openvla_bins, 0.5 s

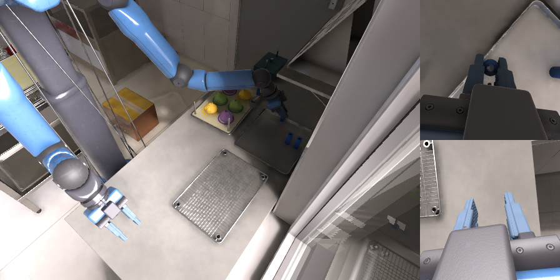R -228 249 696, 48 75 45, -57 66 -49, 42. L 327 -119 1093, 58 54 61, -9 79 -61, 20. Base. Camera 848, -1 -61 -79

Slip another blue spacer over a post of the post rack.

128 128 128 128 128 128 114 113 97 114 128 128 128 46 128 128 128
